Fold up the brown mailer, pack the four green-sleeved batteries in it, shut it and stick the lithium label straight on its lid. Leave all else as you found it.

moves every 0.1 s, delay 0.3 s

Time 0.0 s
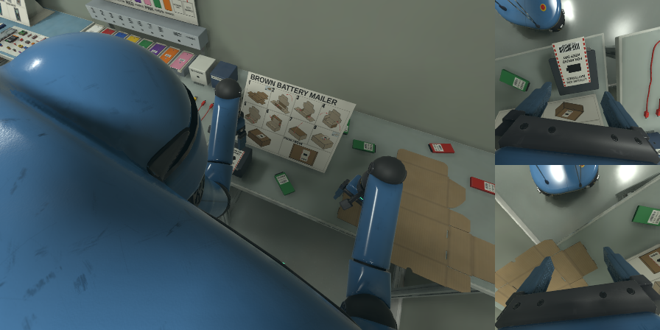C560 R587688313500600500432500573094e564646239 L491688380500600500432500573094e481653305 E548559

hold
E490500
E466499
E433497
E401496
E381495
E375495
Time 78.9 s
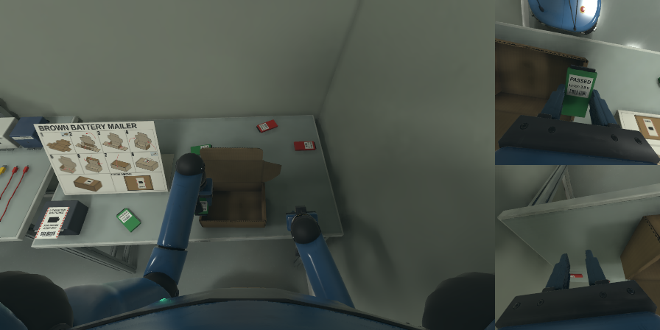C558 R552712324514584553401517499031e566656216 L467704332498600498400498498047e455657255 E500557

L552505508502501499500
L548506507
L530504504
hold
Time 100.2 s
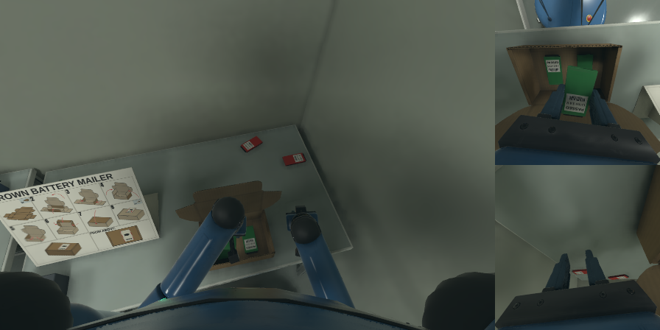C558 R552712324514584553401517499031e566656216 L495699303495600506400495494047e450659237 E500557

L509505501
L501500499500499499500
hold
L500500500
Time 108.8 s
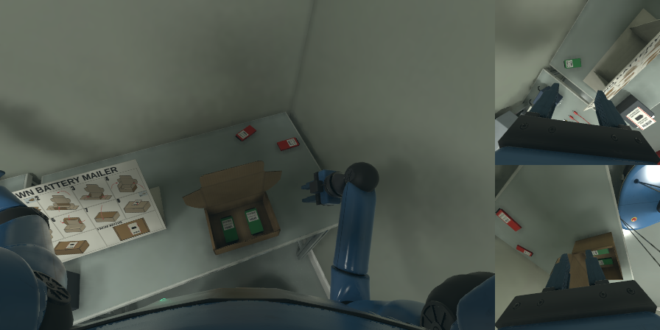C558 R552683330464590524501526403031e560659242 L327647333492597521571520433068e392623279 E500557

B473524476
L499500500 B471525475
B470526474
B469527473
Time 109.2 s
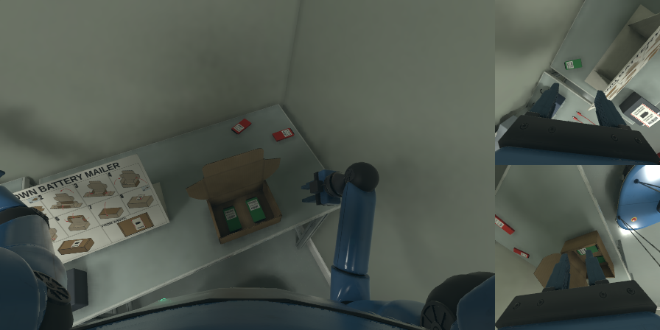C558 R552683330464590524501526403031e560659242 L327647333492597521571520433068e391623279 E500557

B468527472
B467528471
B466529471
B465530470
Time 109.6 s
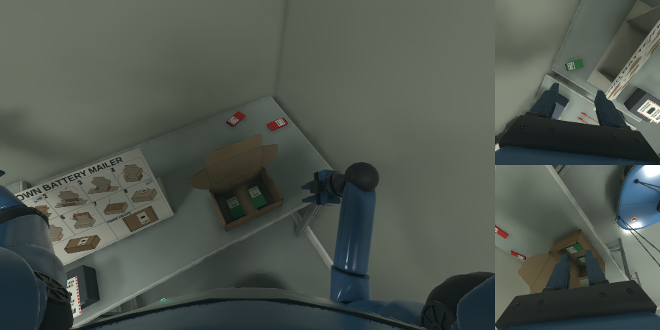C558 R552683330464590524501526403031e559659239 L327647333492597521571520433068e391623279 E500557

B464531469
B464532468
B463532468
B463533467
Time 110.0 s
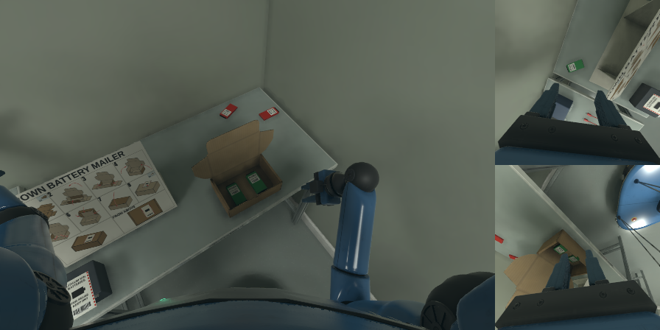C558 R552683330464590524501526403031e558659239 L327647333492597521571520433068e390623279 E500557

B462533467
B462533466
B461533466
B461534466
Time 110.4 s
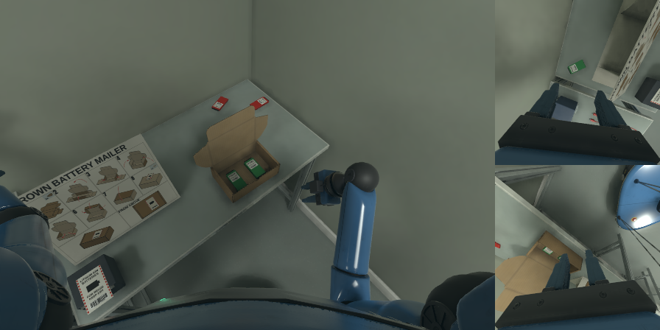C558 R552683330464590524501526404031e560659242 L327647333492597521571520433068e391623280 E500557

B460535466
B460535465
B460535465
B461535465
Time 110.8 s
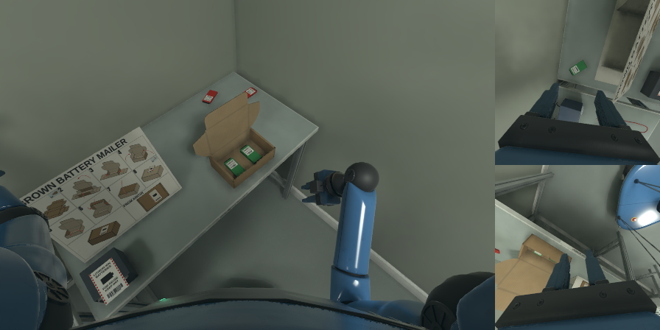C558 R552683330464590524501526403031e558659239 L327647333492597521571520433068e390623279 E500557

B461534466
B460534466
B460534465
B461535465
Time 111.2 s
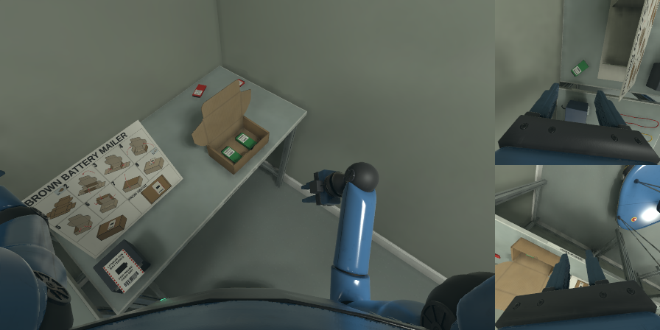C558 R552683330464590524501526404031e560659242 L327647333492597521571520433068e392623280 E500557

B461534466
B462533467
B462533467
B462533467
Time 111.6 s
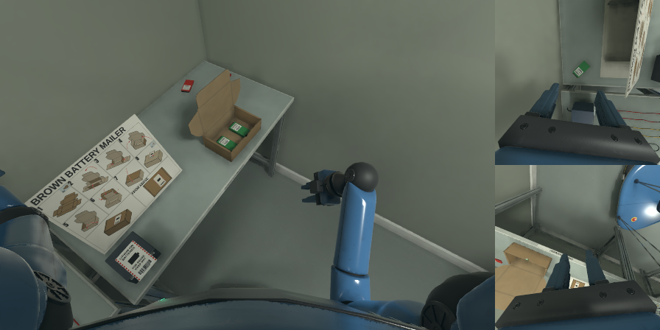C558 R552683330464590524501526404031e559659242 L327647333492597521571520433068e391623280 E500557

B463532468
B464531469
B464531469
B465530469
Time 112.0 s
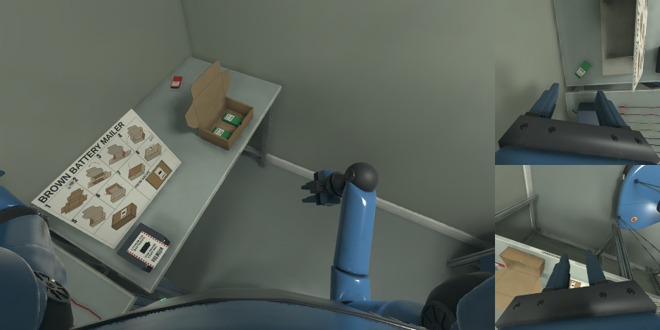C558 R552683330464590524501526403031e558659239 L327647333492597521571520433068e391623279 E500557

B466530470
B467529471
B468528472
B469526473
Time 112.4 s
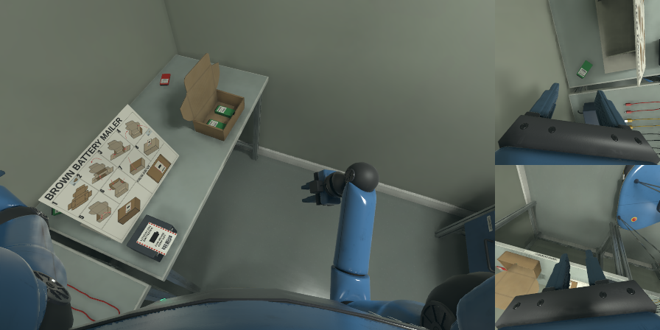C558 R552683330464590524501526404031e560659242 L327647333492597521571520433068e391623280 E500557

B470525474
B471525475
B473524476
B474523477
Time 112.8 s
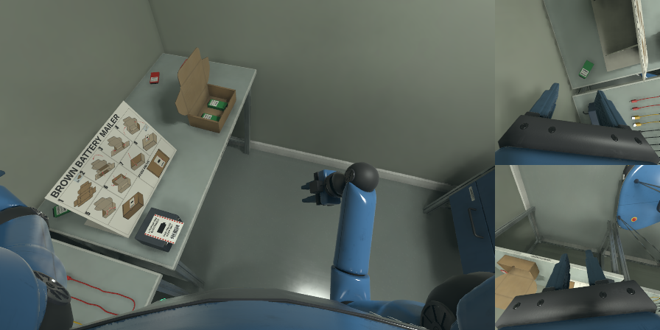C558 R552683330464590524501526404031e560659242 L327647333492597521571520433068e392623280 E500557

B475521479
B476520480
B477519480
B479518481
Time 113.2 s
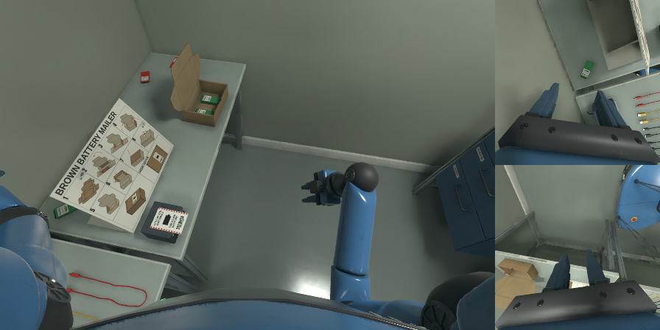C558 R552683330464590524501526404031e560659242 L327647333492597521571520433068e392623280 E500557

B480516483
B482515485
B483514486
B485513487
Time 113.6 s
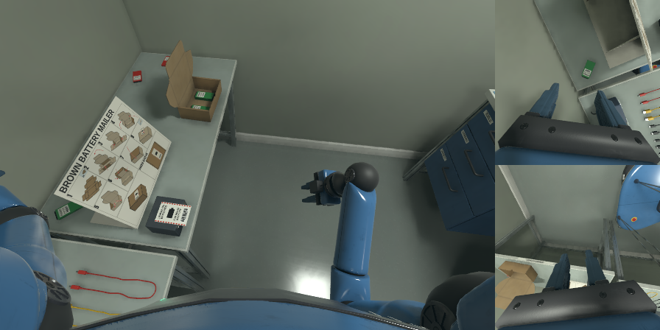C558 R552683330464590524501526404031e560659242 L327647333492597521571520433068e392623280 E500557

B487511488
B489510490
B490509491
B491507493
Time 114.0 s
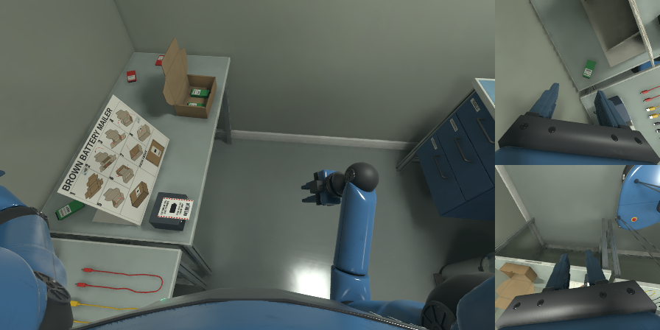C558 R552683330464590524501526404031e560659241 L327647333492597521571520433068e391623280 E500557

B493505494
B495504496
B497503497
B498502499
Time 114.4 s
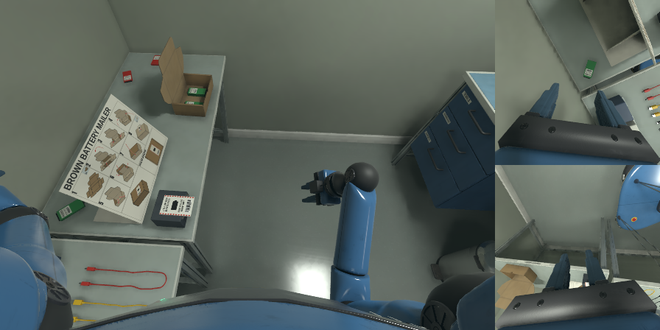C558 R552683330464590524501526404031e560659242 L327647333492597521571520433068e392623280 E500557

hold
hold
hold
hold
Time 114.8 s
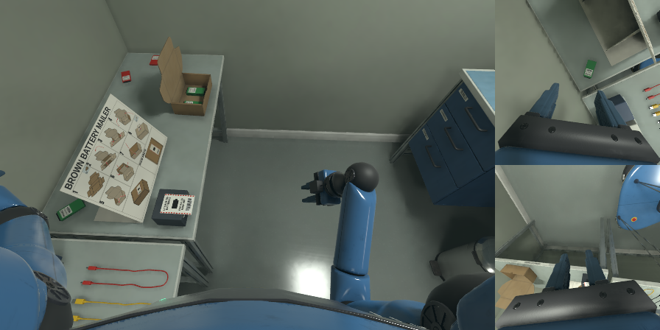C558 R552683330464590524501526404031e560659242 L327647333492597521571520433068e392623280 E500557

hold
R500503500e500503500 L500503500e500503500
R500508500e500508500 L500508500e500508500
R500513500e500514500 L500514500e500514500
R500518500e500518500 L500518500e500518500
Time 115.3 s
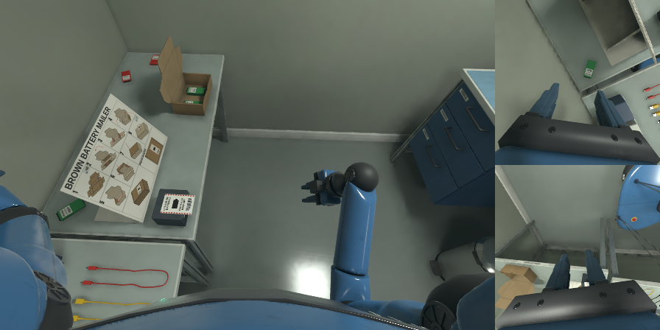C558 R552683330464590524501526403031e560659242 L327647333492597521571520433068e391623280 E500557

R500522500e500520499 L500522500e501521499
R500525500e500520498 L500524500e501522499
R500522500e500520499 L500522500e501521500
R500519499e500520500 L500519499e500520500
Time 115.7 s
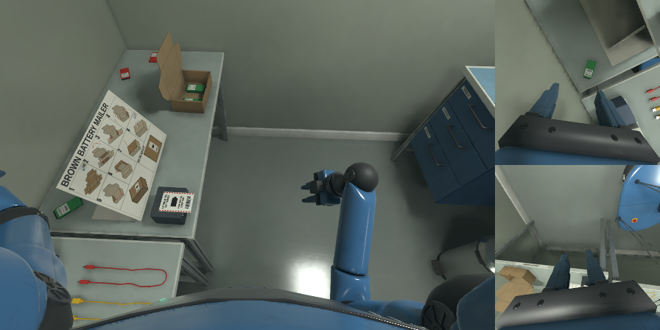C558 R552684330464590524501526403031e560660242 L327648333492597521571520433068e392624279 E500557

R500519500e500520500 L500519499e500520500
R500520500e500520500 L500519500e500520500
R500520500e500520500 L500520500e500520500
R500520500e500520500 L500520500e500520500
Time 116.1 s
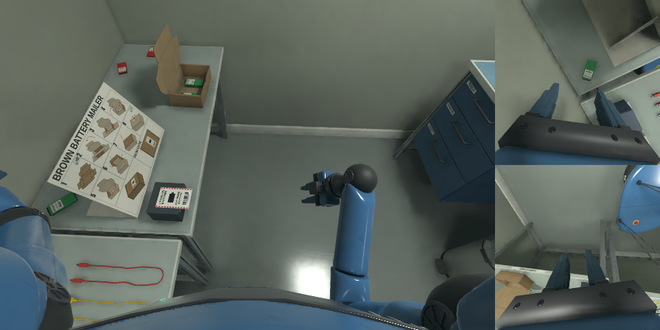C558 R552685330464590524501526403031e560660241 L327649333492597521571520433068e392625279 E500557

R500519500e500520500 L500519500e500520500
R501519499e500520500 L500519500e500520500
R501519500e500520500 L500519500e500520500
R500520500e500520500 L501520500e500520500
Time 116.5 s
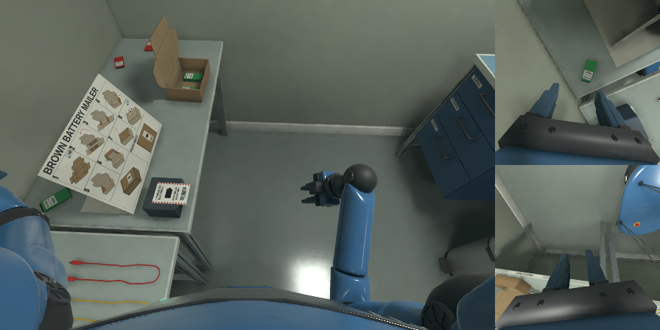C558 R552685330464590524501526403031e560659241 L327649333492597521571520433068e392624279 E500557

R500519500e500520500 L501519500e500520500
R500520500e500520500 L500520500e500520500
R500519500e500520500 L500519500e500520500
R500519500e500520500 L500519499e500520500
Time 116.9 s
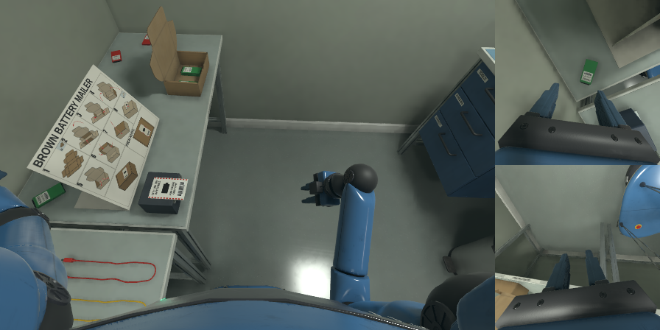C558 R552685330464590524501526403031e560660241 L327649333492597521571520433068e392625279 E500557

R500519500e500520500 L500519499e500520500
R500518500e500520500 L500518500e499519500
R500514500e500520502 L500514500e499518501
R500509500e500515502 L500509500e499513501
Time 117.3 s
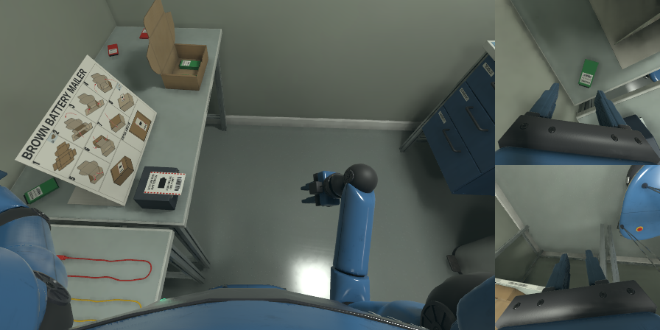C558 R552685330464590524501526403031e560660241 L327649333492597521571520433068e392625279 E500557

hold
hold
hold
hold
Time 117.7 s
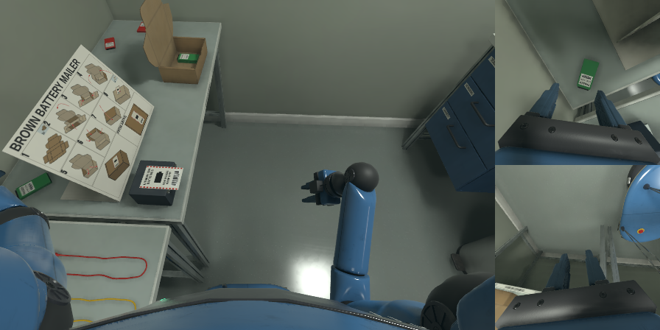C558 R552683330464590524501526404031e560659242 L327647333492597521571520433068e392623279 E500557

hold
L503521501496502496500
L505542501492505491500
L506548502492506490500
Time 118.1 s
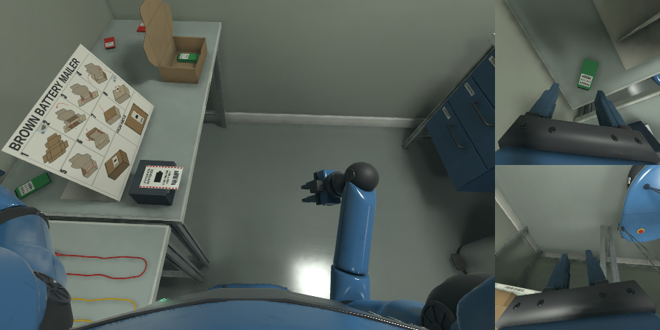C558 R552683330464590524501526404031e560659242 L327647333492597521571520433068e392623280 E500557

L505543502493505491500
L504526500495503495500
L502507499
R501500499 L501500499500500500500
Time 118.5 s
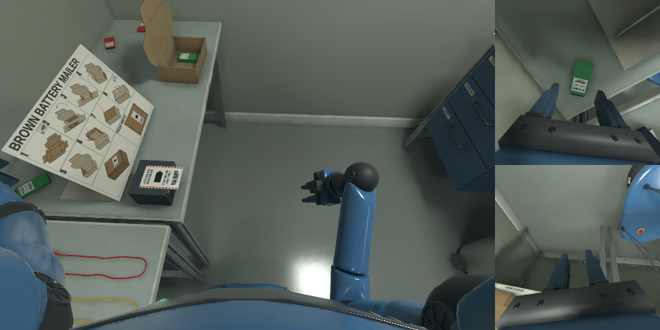C558 R552683330464590524501526403031e560659242 L329662334504599513569506427068e390620281 E500557

hold
hold
L499514501
L499528501500499500479
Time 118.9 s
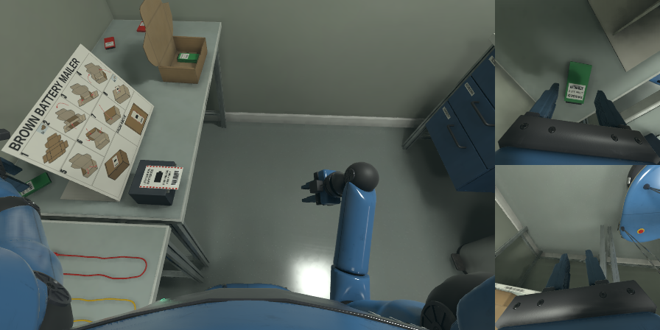C558 R552683330464590524501526403031e560659242 L330669334509599508567500425068e389618283 E500557

L500526501
L500517501
L500508500
hold
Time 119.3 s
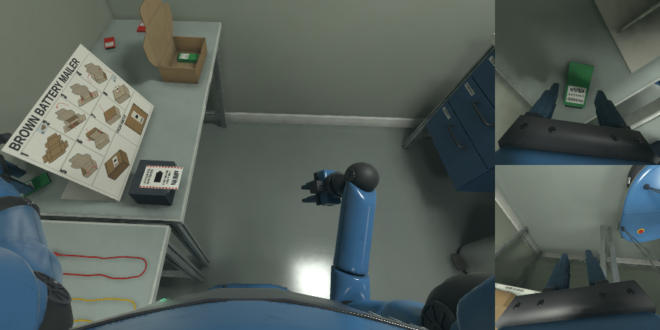C558 R552683330464590524501526403031e560659242 L329675334509599508567500426068e389618283 E500557

hold
L500500500500500500490
hold
hold
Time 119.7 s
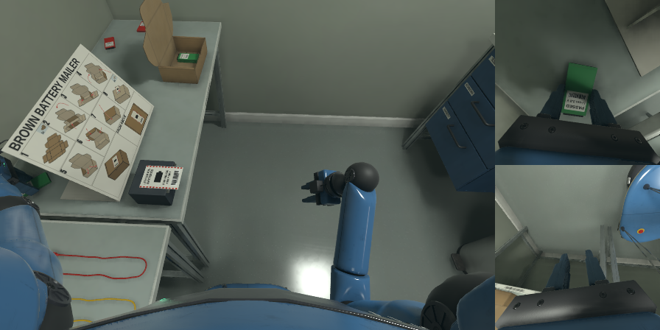C558 R552683330464590524501526403031e560659242 L329679334509599508567500426048e389618283 E500557

hold
R500499500 L500498500
R500495500e500495500 L500495500e501497499
R500489500e500489500 L500489500e501491499
R500484500e500483500 L500483500e500484500
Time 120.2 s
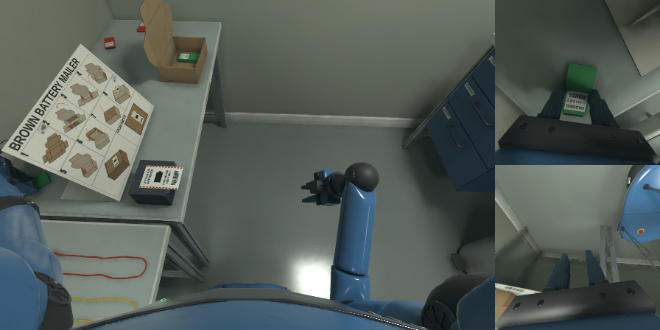C558 R552683330464590524501526403031e560659242 L329679334509599508567500426047e389617283 E500557

R500480499e500481500 L501479499e500481500
R500476499e500480501 L501475499e501481499
R500476500e500480501 L500476500e500481499
R500479500e500480501 L500480500e500480500
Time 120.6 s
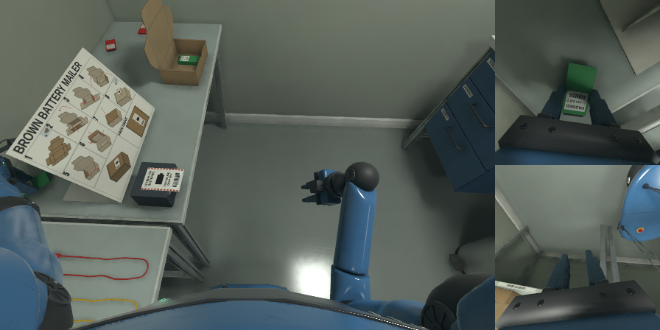C558 R552683330464590524501526403031e560658242 L329679334509599508567500426047e389616283 E500557

R500481500e500480500 L500481500e500481500
R500480500e500480500 L500480500e500481500
R501479500e500480500 L500479500e500481500
R501481500e500480500 L500480500e500481500
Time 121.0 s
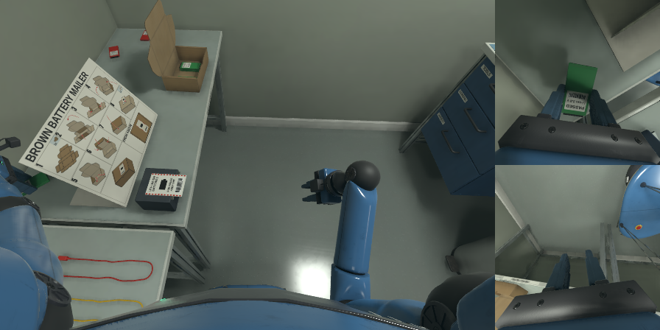C558 R552681330464590524501526403031e560659243 L330678334509599508567500426047e389618283 E500557

R500481500e500481500 L500480500e500481500
R500481499e500481500 L500481500e500482499
R500482500e500481499 L500482500e500482499
R500481500e500481500 L500481499e500482499
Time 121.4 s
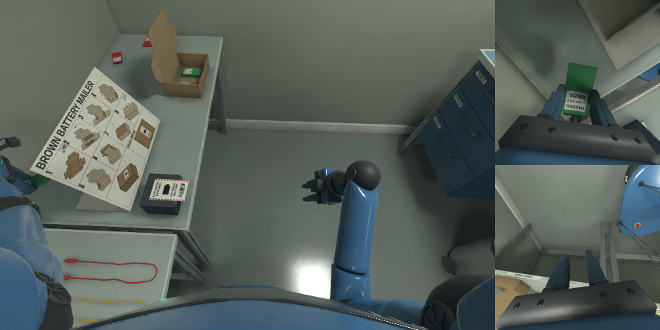C558 R552681330464590524501526403031e560658243 L330678334509599508567500426047e389617283 E500557

R500482500e500481500 L500481499e500482499
R500482500e500481499 L500482500e500481500
R500482499e500481499 L501482500e500481500
R500481500e500480499 L500480500e501481500
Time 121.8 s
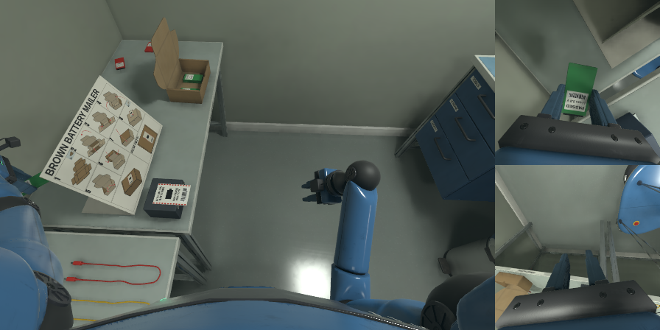C558 R552681330464590524501526403031e560659243 L330677334509599508567500426047e389618283 E500557

R500480500e500480500 L500480500e500481500
R500480500e500481500 L500480500e500481500
R501481500e500481500 L500481500e500482500
R501485500e500481498 L500485500e500482500
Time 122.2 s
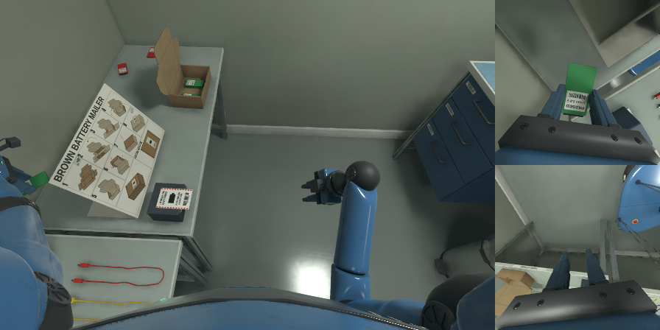C558 R552682330464590524501526403031e560659243 L330678334509599508567500426047e389618283 E500557

R500491499e499484497 L500490500e500484500
R500496499e500492498 Le500492500
Re500498500
hold
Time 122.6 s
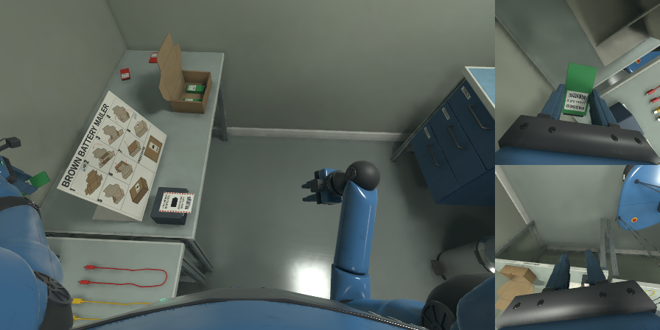C558 R552682330464590524501526404031e560659242 L329678334509599508567500426047e389618283 E500557

hold
L513483511502507503500
R500499500 L525467521504514506500
L531462523505515506500
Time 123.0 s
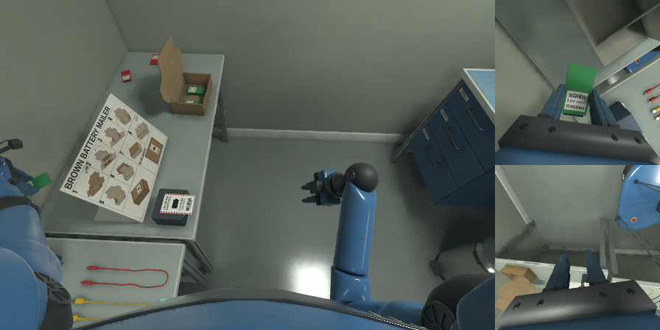C558 R552683330464590524501526403031e560659242 L329680334509599508567500426047e389617283 E500557

L532461523505515505500
L533464522505515506500
L534468522505515507500
L536476522505516507500
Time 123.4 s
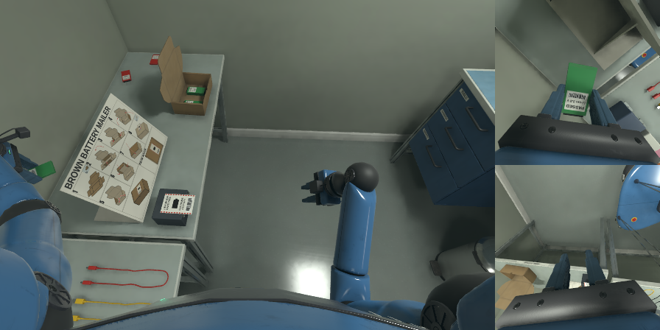C558 R552683330464590524501526403031e560659242 L340666343503599513552510415047e399626285 E500557

L540484520505516508500
L545493516504516508500
L548500512503516508500
L549508507501516507500
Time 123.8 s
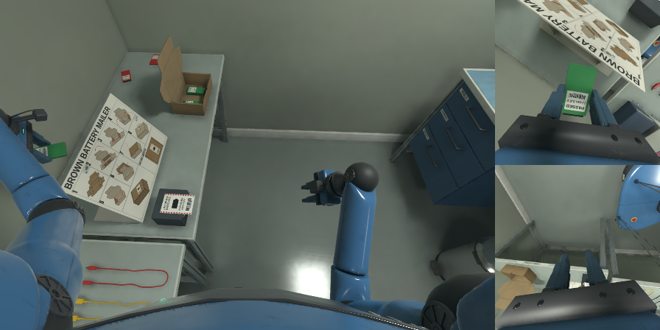C558 R552683330464590524501526403031e560659242 L353655351496598520532520407047e406630287 E500557

L549515503499516505500
L547521498497515504500
L545526495496515502500
L543530493496515501500
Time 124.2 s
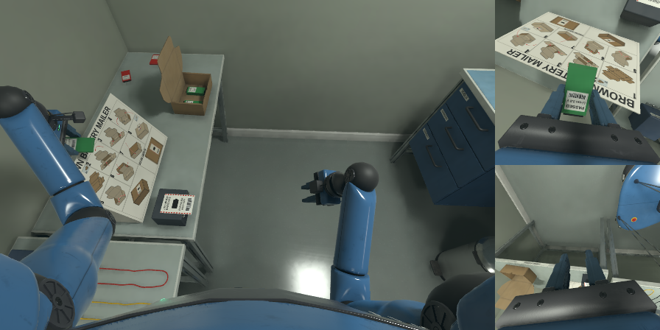C558 R552683330464590524501526403031e560659242 L377655357490596526502526403047e422641284 E500557

L541533491496515501500
L540534490496514501500
L539535491496513501500
L539535491496514501500
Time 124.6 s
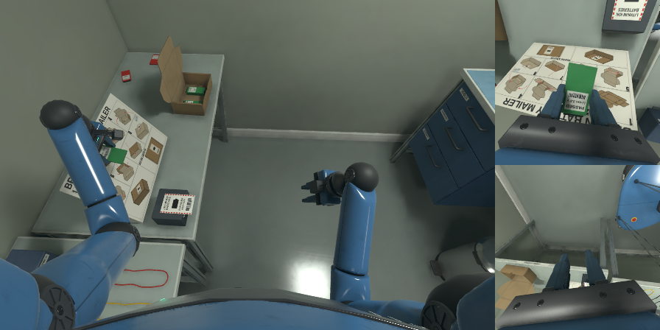C558 R552683330464590524501526403031e560659242 L394666355491597523481521404047e431647279 E500557

L536532492497514501500
L522519495498508500500
L507505498
hold
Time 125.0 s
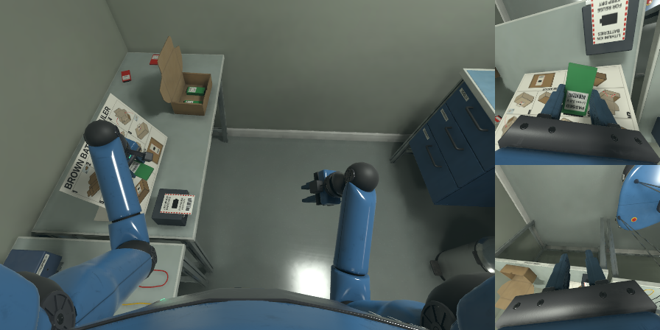C558 R552683330464590524501526403031e560659242 L414684351494598518457514411047e442654268 E500557

L499499500500500500500
hold
B501499501
B503496503
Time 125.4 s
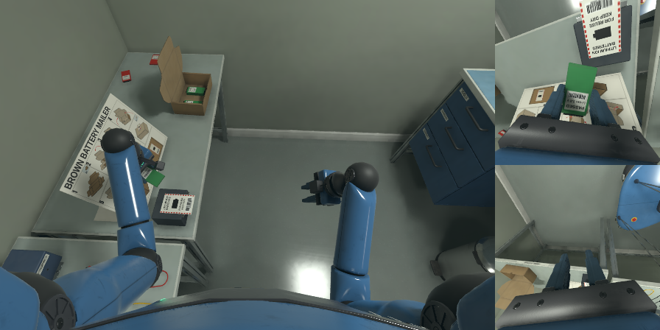C558 R552683330464590524501526403031e560659242 L418687350495598517454513412047e443654267 E500557

B505493506
B507491509
B509488511
B511485513
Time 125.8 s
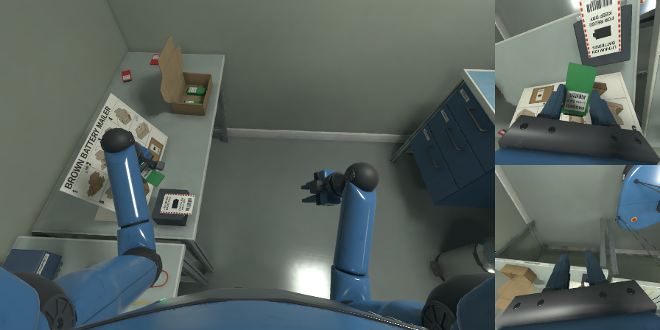C558 R552683330464590524501526404031e561659243 L418687350495598517454513412047e444654268 E500557

B514483516
B516481518
B517478521
B519476523
